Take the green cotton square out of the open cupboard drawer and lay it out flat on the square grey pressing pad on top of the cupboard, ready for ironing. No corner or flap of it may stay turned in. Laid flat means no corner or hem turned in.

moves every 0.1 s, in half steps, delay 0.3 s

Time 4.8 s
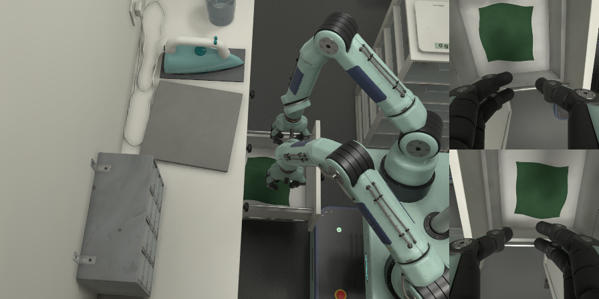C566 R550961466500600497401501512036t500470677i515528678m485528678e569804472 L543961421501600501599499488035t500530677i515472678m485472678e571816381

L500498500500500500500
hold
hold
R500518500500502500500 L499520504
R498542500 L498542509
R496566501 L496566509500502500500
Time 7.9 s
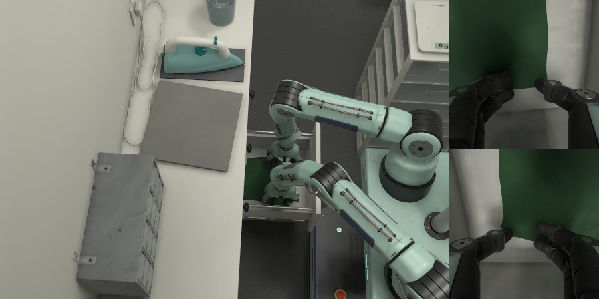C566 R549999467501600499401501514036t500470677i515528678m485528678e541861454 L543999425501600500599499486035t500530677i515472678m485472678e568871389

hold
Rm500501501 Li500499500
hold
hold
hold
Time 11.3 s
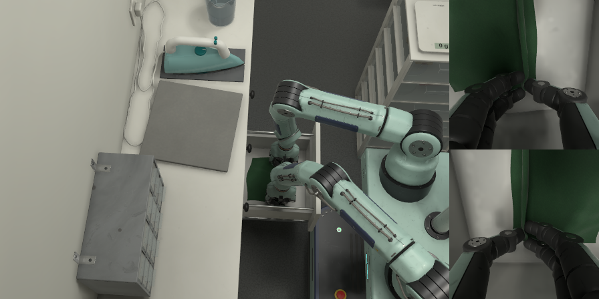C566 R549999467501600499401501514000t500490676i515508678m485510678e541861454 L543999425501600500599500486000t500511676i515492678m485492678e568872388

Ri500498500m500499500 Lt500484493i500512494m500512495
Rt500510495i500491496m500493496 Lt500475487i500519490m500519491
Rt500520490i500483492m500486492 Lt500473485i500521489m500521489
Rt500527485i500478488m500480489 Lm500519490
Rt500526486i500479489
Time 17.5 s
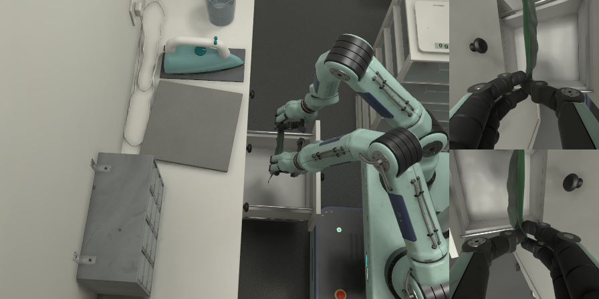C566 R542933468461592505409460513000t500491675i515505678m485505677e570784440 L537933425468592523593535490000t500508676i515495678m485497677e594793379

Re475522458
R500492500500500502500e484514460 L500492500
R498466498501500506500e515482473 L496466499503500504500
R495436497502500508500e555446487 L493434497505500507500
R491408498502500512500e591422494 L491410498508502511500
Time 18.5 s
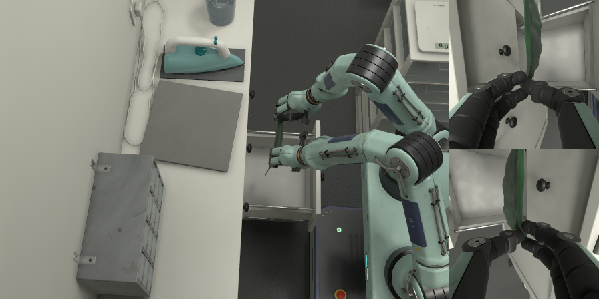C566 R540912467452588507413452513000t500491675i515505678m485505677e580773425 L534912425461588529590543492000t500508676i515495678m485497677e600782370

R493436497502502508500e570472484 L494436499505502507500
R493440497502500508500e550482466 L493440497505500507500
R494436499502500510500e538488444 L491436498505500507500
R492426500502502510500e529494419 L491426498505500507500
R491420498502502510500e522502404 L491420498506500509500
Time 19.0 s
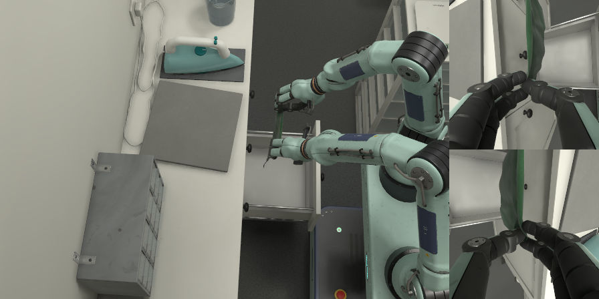C566 R539894467446584508417445513000t500491675i515505678m485505677e605761425 L532894425456583533587549493000t500508676i515495678m485497677e608773360

R489410498502502512500e529506409 L487410498506502511500
R485400499503500514500e542504424 L484400499506502511500
R473396499503500516500 L472396502509500513500
R460400502503502516500 L460402502509500513500
R440414506501502514500 L438416506507500513500
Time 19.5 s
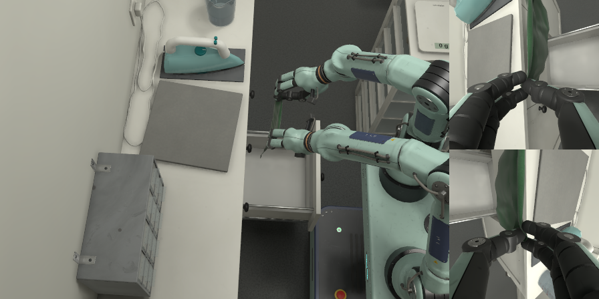C566 R536872467438578510423437513000t500491675i515505678m485505677e614760404 L529872424450578538583556495000t500508676i515495677m485497677e616766350

R422430509500502512500 L420430508506500511500
R407454512502500512500 L407454512504500509500
R397474514502500510500 L397474514504502509500
R393490515502502508500 L391492516502500510500
R393504515502502508500 L389504514502500508500
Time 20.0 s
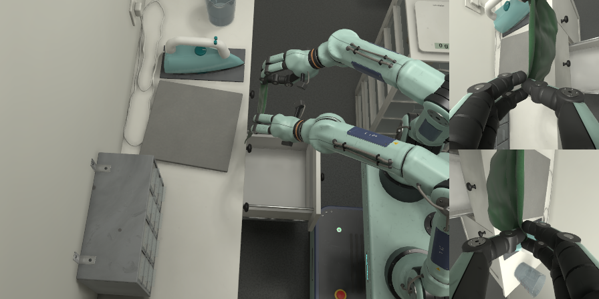C566 R521849468429570512432428513000t500491675i515505678m485505677e619761395 L514849426442569543576564499000t500508676i515495677m485497677e615763341

R393510515502500508500 L391510516503500505500
R391512516502500508500e421524532 L391512516503500505500
R391512514e414532521 L393514515502500508500
R393512515501500506500e414538517 L393514515502500508500
R393512515501502506500 L391512516
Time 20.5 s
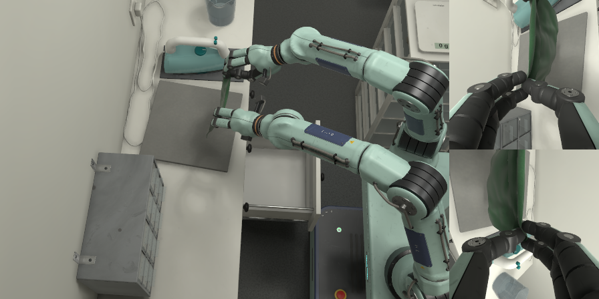C566 R492848472425565513436424513000t500491675i515505678m485505677e603763406 L484848430438565544572569500000t500508676i515495677m485497677e594770346

R393514515501502506500 L391512516503500505500
R395514515501500506500 L393512515502500508500
R399512516501500506500e426556517 L399512516502500508500
R411516514e431556512 L413514515
R426522509e443550511 L427520511
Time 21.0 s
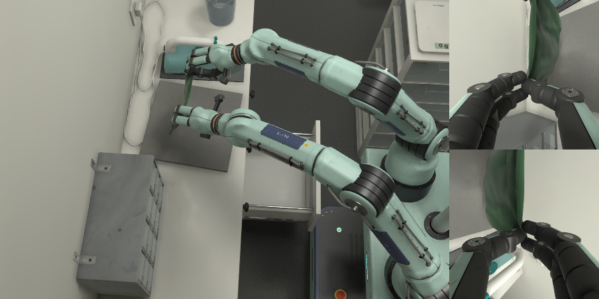C566 R463851476423562514439421513000t500491675i515505678m485505677e580774410 L455851434435562544569572500000t500508676i515495677m485497677e572785352

R436522509e452546514 L437520511500500502500
R459538508500500498500e459542510 L457536509498500498500
R488564502498500488500 L488562502492500491500
R517576495496500480500 L518576496489502484500
R537572493495500475500 L537572493487502478500
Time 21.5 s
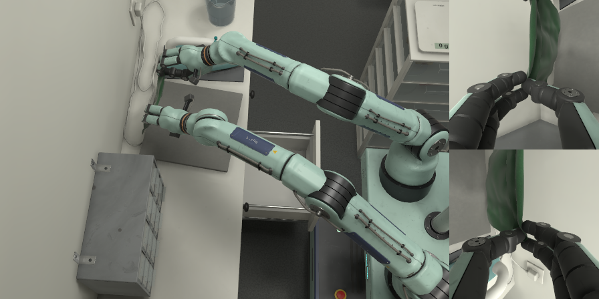C566 R442856479422561515440421513000t500491675i515505678m485505677e563788414 L434856437434561544567574500000t500508676i515495677m485497677e555807356

R546564493495500473500 L545564491487500476500
R547554493496500470500 L549552492485500474500
R551546492496500468500e487522484 L551546492485500474500
R551542490494500469500e485522485 L553542491485500476500
R553538489494500471500 L555538489487500478500
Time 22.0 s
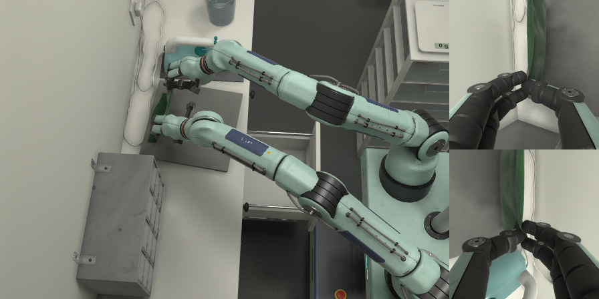C566 R449874478436576512426435516000t500491675i515505678m485505677e558795413 L441875436446576537579560492000t500508676i515495677m485497677e552815359

R557534491495500473500 L559534490488500480500
R557532489495500476500 L557534489489500484500
R549532490496500478500 L551532490491500485500
R533530493497500484500 L535530493494502489500
R508526498498500490500 L510526498
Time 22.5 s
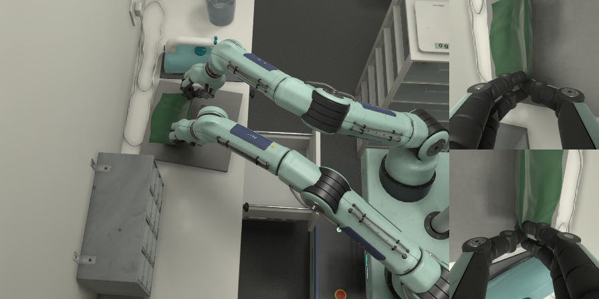C566 R464886475458591508411457518000t500491675i515505678m485505677e555798410 L456886433462589527590542486000t500508676i515495678m485497677e554815362

R492524500499500496500 L492522502
R486522503 L486520503
R490514502 L490516502
R496506501 L496506501
hold
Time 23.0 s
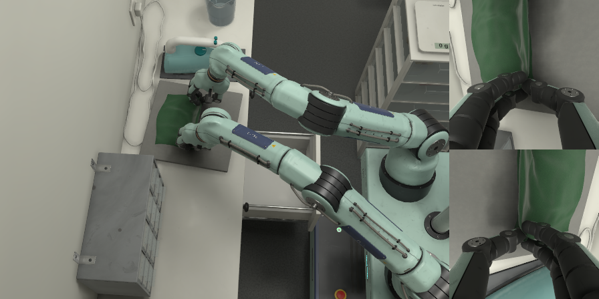C566 R469893474467594506408467519000t500491675i515505678m485505677e553801410 L461893432468592524592536484000t500508676i515495678m485497677e554815363

hold
hold
R498500500 L498502500
R496504501 L496506501
R494510501 L494510501
R494512501 L494510501
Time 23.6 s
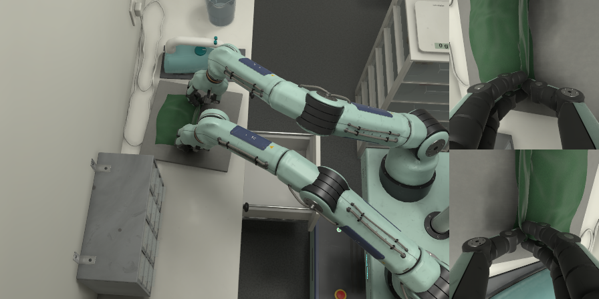C566 R468895474467594506408467519000t500491675i515505678m485505677e552803411 L460894432468592524592536484000t500508676i515495678m485497677e553818363

R502496500 L502500500
Rm500481491
hold
hold
hold
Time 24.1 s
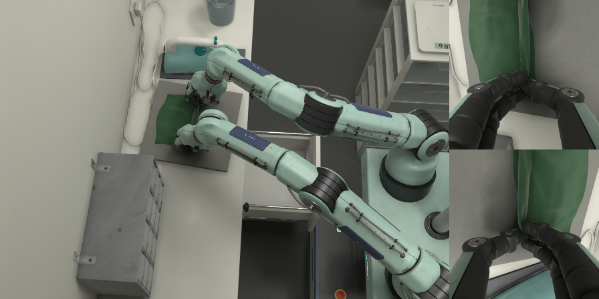C566 R468895474467594506408467519000t500491675i515505678m485505677e552804411 L460895432468592524592537484000t500508676i515495678m485497677e553819364

R500500500
R500502500 L500500498
R500504500 L500502498t500478488i500519491m500516492
R500506500 L500504500t500483491i500515493m500512494
R502506500 L500506500t500488494i500510495m500508496
R502508500 Lt500486494i500512495m500509496
Lt500484492i500514494m500512494
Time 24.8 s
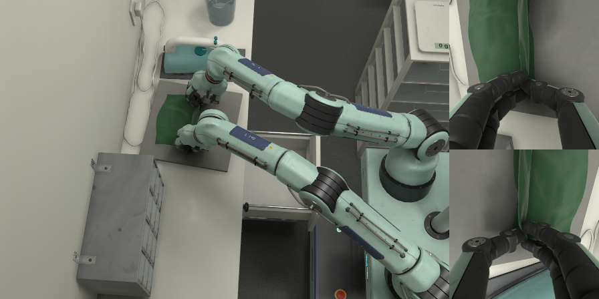C566 R468895474467594506408467519000t500491675i515505678m485505677e552803411 L460895432468592524592537484000t500508676i515495678m485496677e553819364

Lt500481490i500516492m500514493
L500506500t500479488i500518491m500516492
Lt500476487i500520490m500518491
Lt500475486i500521489m500519490
hold
Lt500476486i500520489m500518490
Lt500488492i500509494m500507495
L502504500t500508499i500491499m500489500
L504502499t500519501i500479501m500478501
L504498499t500523503i500477502m500476502
L506498499t500523503i500485501m500484501
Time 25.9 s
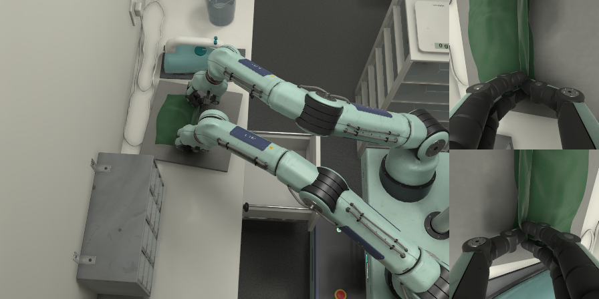C566 R468896474467594506408466519000t500491675i515505678m485505677e552804411 L460896432468592524592537484000t500508675i515494677m485496676e553819364

L510502498t500519502i500495500m500494500
L512504500t500517503m500499500
L510504500t500515503
L511504502
L511506502t500512503
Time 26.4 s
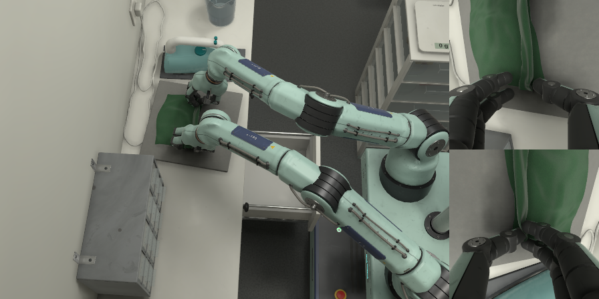C566 R468896474467594506408466519000t500491675i515505678m485505677e552804411 L461894432467591524592537484032t500527674i515472678m485472678e554816363

L511506502t500510503
L508506500t500509503
L508506500t500507503
L508506500
L508506500t500506502
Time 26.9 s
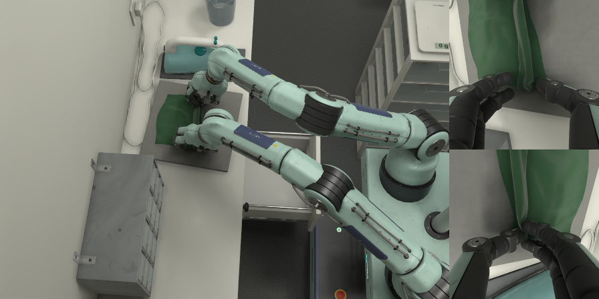C566 R468896474467594506408466519000t500491675i515505678m485505677e552804411 L463893432467591524592537484037t500532676i515472678m485472678e555813363

Lt500506502
Lt500505502
hold
Rt500524487i500480490m500482491 L500508502t500504501
R506506501t500513492i500491494m500493495 Lt500504501
R511504504t500493499i500510499m500510500
R517502503t500481501i500521500m500521501 Lt500504501
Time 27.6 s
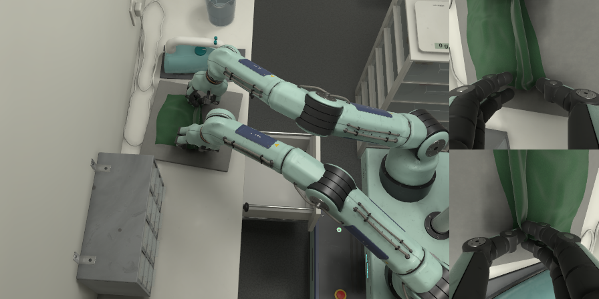C566 R468896474467594506408466519000t500491675i515505678m485505677e552804411 L464893431468592524592537484036t500531678i515472678m485472678e556812363

R519500502t500478503i500523502m500522502 Lt500503501
R520498500t500479503i500515501m500515501
R522500500t500481504i500505501m500505501
R524502499t500483503 L500506502t500502500
R526502499t500484503
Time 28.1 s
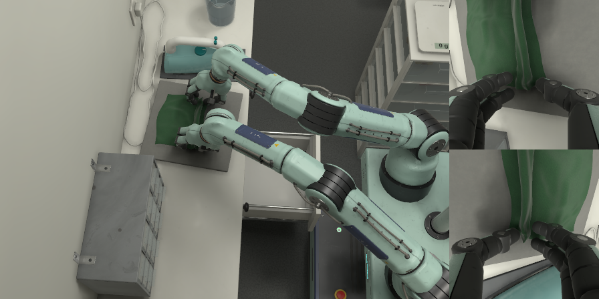C566 R471895475467594506408466519023t500480674i515525678m485525678e553802410 L464893432468592524592536484036t500531677i515472678m485472678e556812363

R526504497t500485503 Lt500502500
R524506495 Lt500502501
R522506496t500488504 Lt500501501
R522504496
R521504494t500489504
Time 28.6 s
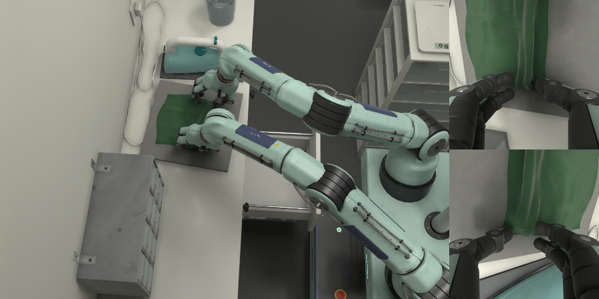C566 R477894474467594506408466519035t500470675i515528678m485528678e556798408 L465893432468592524592536484035t500530677i515472678m485472678e556812363

R517506495t500490503
R511508496
Rt500491502 Lt500501500
hold
Rt500491502
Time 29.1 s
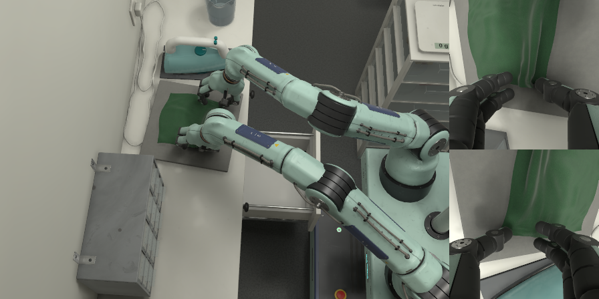C566 R481894473467594506408466519036t500469677i515528678m485528678e558795407 L465893432468592524592536484035t500530677i515472678m485472678e556812363

L500504502t500500501
L509506496
Rt500491502 L519506492
L529506490t500502500
Rt500492502 L535504489
L533504489t500505501
L525504493
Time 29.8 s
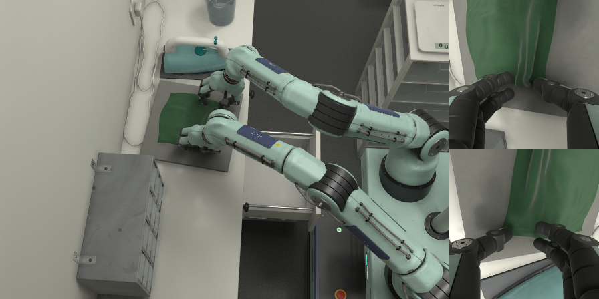C566 R481894473467594506408466519035t500470677i515528678m485528678e558795406 L466894431468592524592536484031t500526677i515472678m485472678e557809362

L516504497t500506501
Rt500493502
Rt500493501 L500504500t500507501
hold
R502502500t500494501 L500500500t500506502
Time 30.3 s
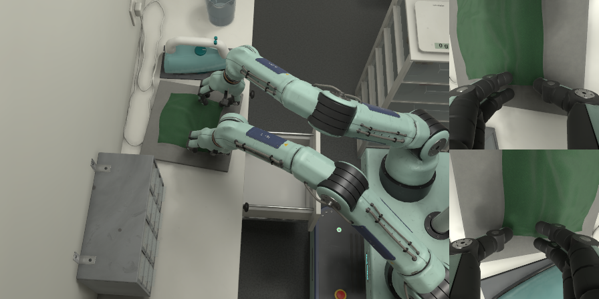C566 R481894473467594506408466519035t500470677i515528678m485528678e558795406 L473894429467591524592537484032t500527676i515472678m485472678e562801360

R502482500 L500482500t500506502
R502458502 L502458498
R507430505501500504500t500501500 L506428491503500504500t500501500
R516420511504500507500t500505499 L514418479505500505500t500497499
R530432518505500513500t500505499 L524430465508500509500t500496499
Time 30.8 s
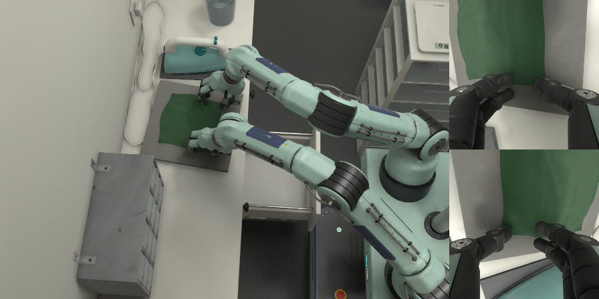C566 R482893473467594506408467519039t500467677i515527678m485528678e559794406 L473893429468592524592536484036t500531677i515472678m485472678e562801360

R540450525506500519500 L531450453509500513500
R545458530506500521500t500502500 L538460446511500516500
R549462533509500523500 L543462440514500518500
R552466537509500525500 L544466434514500518500
R557466540509500527500 L547466429514500518500
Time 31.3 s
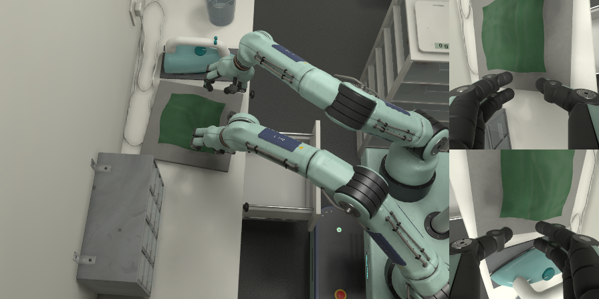C566 R487876477458590509411457518035t500470677i515527678m485528678e570783406 L478875422462588529589543486035t500530677i515472678m485472678e571785350

R561464541509500527500e581448537 L551464429514500520500
R561464541509500527500e581454539 L551464427514500520500
R559464539509500527500e570464533 L549466427514500520500
R552470537509500525500e554474526 L542470436513500516500
R540476529508500519500 L535476450511500512500
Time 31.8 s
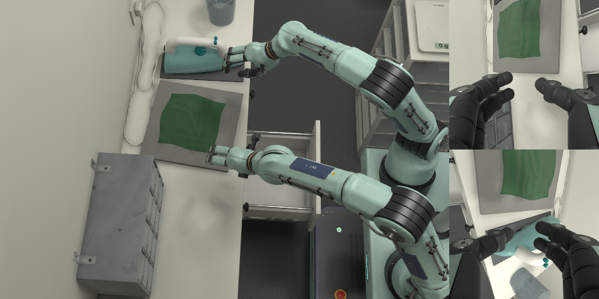C566 R501865487438577515424436514034t500471677i515527678m485528678e589769412 L490865404447575540580560493035t500529677i515472678m485472678e587767330

R526486519505500513500 L520486467506498509500
R510494508 L507496486503500504500
hold
hold
hold
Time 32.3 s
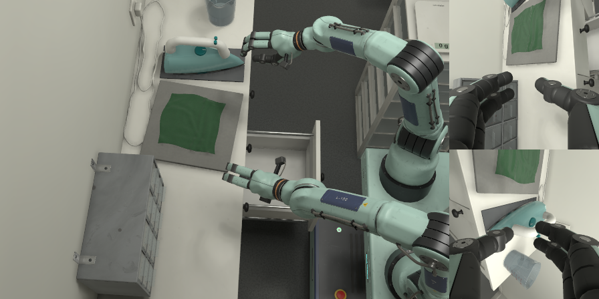C566 R513858495424562520438422509034t500471677i515527678m485528678e602762419 L500857389437562547570571501034t500529677i515472678m485472678e601760316

hold
hold
hold
hold
hold
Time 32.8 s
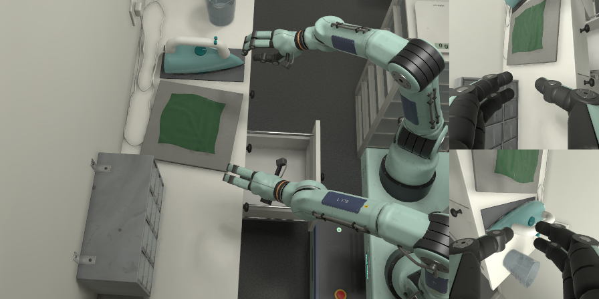C566 R513858496424562520439421509034t500471677i515527678m485528678e603762420 L500857389437562548570571501034t500529677i515472678m485472678e601760315

hold
hold
hold
hold
hold
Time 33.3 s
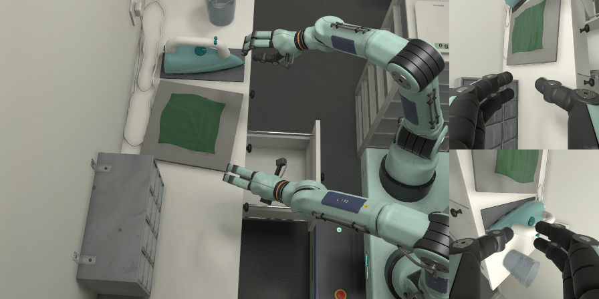C566 R513858496424562520439422509034t500471677i515527678m485528678e603762420 L500857389437562548570571501034t500529677i515472678m485472678e601760315

hold
hold
hold
hold
hold
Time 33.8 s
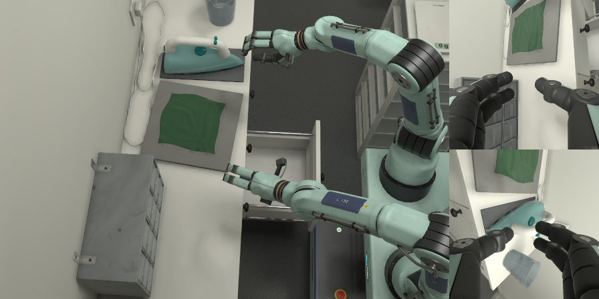C566 R513858496424562520439422509034t500471677i515527678m485528678e603762420 L500857389437562548570571501034t500529677i515472678m485472678e601760315

done
